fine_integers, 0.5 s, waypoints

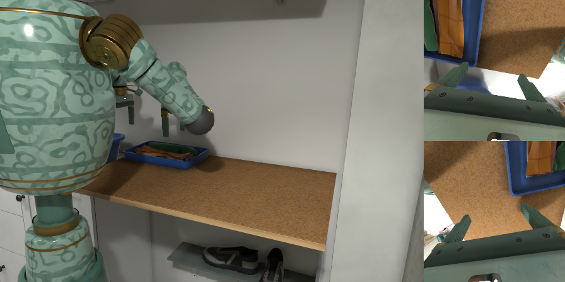R 417 -161 183, 0 1 -100, 100 0 0, 110. L 417 92 184, 1 0 -100, -100 1 -1, 110. Base. Camera -569 -771 440, 88 40 -25, 42 -91 1
41698,-16145,18264,-22148,-22226,-73,11000,41658,9199,18363,-22133,22249,-70,11000,0,0,0

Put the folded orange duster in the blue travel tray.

done
